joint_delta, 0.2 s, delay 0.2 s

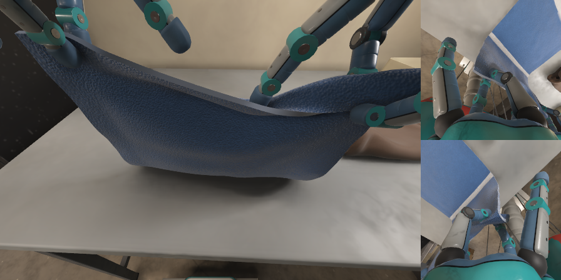R joints 146 32 -127 141 -78 29 119, 266 -116 984, 14 -2 -99, -98 13 -14, 1, tips 0 -7 120, 85 0 118, 0 7 119, -76 0 121. L joints 148 38 -126 135 -61 35 83, 295 106 1023, 13 -1 -99, 98 -14 13, 0, tips 0 5 125, 75 0 122, 0 -7 128, -85 0 117. Torso joints 449. Base. Head 0 43. Camera 159 0 1047, 73 0 -68, 0 -100 0

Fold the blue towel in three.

R467436478504397444611499t500518486i500500500m500475480r500500500 L473449475513459444545500t500470477i500500500m500546461r500500500 B500500500
